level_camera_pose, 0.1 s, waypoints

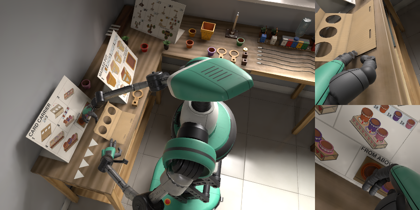R -410 1335 776, 9 97 -22, -96 14 24, 47, tips 15 16 124, 24 78 125, 6 78 125, -10 40 66, -21 39 60. L -266 1410 567, -2 100 4, 6 4 -100, 48, tips 52 -87 76, 25 -143 97, 4 -157 98, -10 -38 59, -21 -38 55. Base. Camera 2153, 0 83 56, 100 0 0
R397834444509597478404514524047t500500500i500500500m500500500r500500500l500500500 L434853392498600504506504400048t500500500i500500500m500500500r500500500l500500500 B500500500

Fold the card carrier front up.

R399833443509597478404514524046t500501500i500501500 L434856390500600495508495400032t500500501i498509508m511515515l501501500
